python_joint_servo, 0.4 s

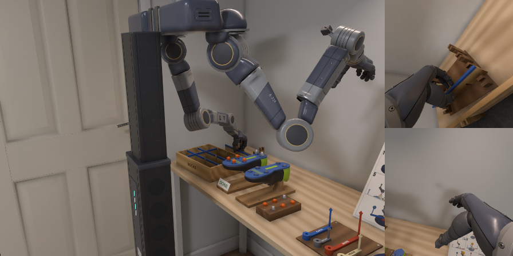R joints 50 44 -23 106 58 -90 18, 521 -266 514, 23 54 -81, 97 -7 23, 96, tips 15 -12 123, 21 106 124, 4 106 125, -13 107 122, -28 104 102. L joints -18 19 57 62 -11 -32 -40, 515 395 70, -2 34 -94, -100 -7 0, 17, tips 15 -31 124, 24 -64 125, 6 -64 125, -10 -40 66, -21 -39 59. Torso joints 763. Base. Camera -432 -1042 664, 41 87 -26, 90 -44 -4
right.servo_j([0.865, 0.766, -0.399, 1.848, 1.018, -1.576, 0.317])
right.gripper.move(0.096)
right.move_thumb(0.015, -0.012, 0.123)
right.move_index(0.021, 0.106, 0.124)
right.move_middle(0.004, 0.106, 0.125)
right.move_ring(-0.013, 0.107, 0.122)
right.move_little(-0.028, 0.104, 0.102)
left.servo_j([-0.313, 0.336, 0.998, 1.084, -0.192, -0.560, -0.689])
left.gripper.move(0.017)
left.move_thumb(0.015, -0.031, 0.124)
left.move_index(0.024, -0.064, 0.125)
left.move_middle(0.006, -0.064, 0.125)
left.move_ring(-0.010, -0.040, 0.066)
left.move_little(-0.021, -0.039, 0.059)
torso.move(0.763)
base.move(0.000, 0.000, 0.000)

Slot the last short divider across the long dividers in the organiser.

left.servo_j([-0.305, 0.337, 0.997, 1.060, -0.192, -0.536, -0.692])
left.gripper.move(0.014)
left.move_thumb(0.015, -0.034, 0.124)
left.move_index(0.024, -0.059, 0.125)
left.move_middle(0.006, -0.060, 0.125)
left.move_ring(-0.010, -0.040, 0.065)
left.move_little(-0.021, -0.039, 0.060)
